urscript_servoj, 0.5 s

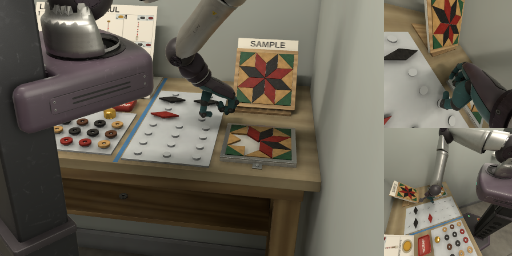R joints 15 84 43 105 45 -66 -44, 505 117 27, 0 0 -100, 92 -39 0, 22, tips 16 21 107, 17 72 108, 6 44 74, -10 41 66, -21 39 60. Torso joints 896. Base. Camera -315 -735 608, 57 68 -46, 76 -65 0
servoj([0.2666, 1.4697, 0.7503, 1.8329, 0.7882, -1.1441, -0.7630])
rq_move(198)
set_thumb([0.016, 0.021, 0.107])
set_index([0.017, 0.072, 0.108])
set_middle([0.006, 0.044, 0.074])
set_ring([-0.010, 0.041, 0.066])
set_little([-0.021, 0.039, 0.060])
set_torso([0.896])
set_base([0.000, 0.000, 0.0000])

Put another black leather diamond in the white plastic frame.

servoj([0.1081, 1.4446, 0.7130, 1.6143, 0.7028, -0.7139, -1.1761])
rq_move(197)
set_index([0.016, 0.072, 0.108])
set_base([0.000, 0.000, 0.0001])
